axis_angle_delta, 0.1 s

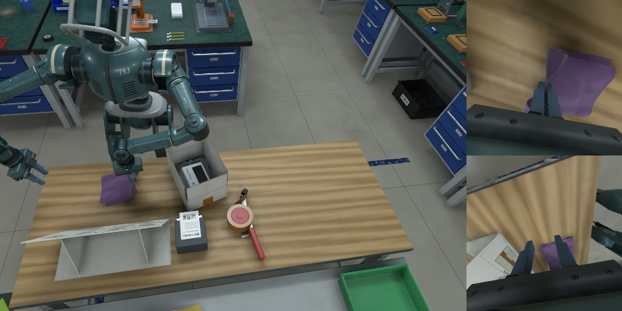R 461 -243 161, -5 33 -94, -99 -10 2, 37. L 392 75 63, 0 0 -100, 29 -96 0, 3. Base. Camera 1103 461 1167, -61 4 -79, -1 100 5

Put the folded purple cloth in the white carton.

right position: 0.0 0.0 0.0
left position: 0.0 -0.1 0.4; gripper: 0.0
base: 0.0 0.0 0.0
